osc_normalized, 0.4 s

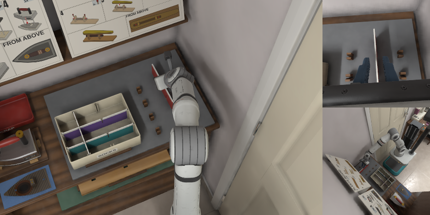R 645 -193 121, 59 2 -81, 2 -100 0, 26. Base. Camera -128 170 1505, 42 -19 -89, -41 -91 0

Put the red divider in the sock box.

[0.001, 0.012, -0.211, -0.013, -0.002, -0.013, 0.53, 0.000, 0.000, 0.000]
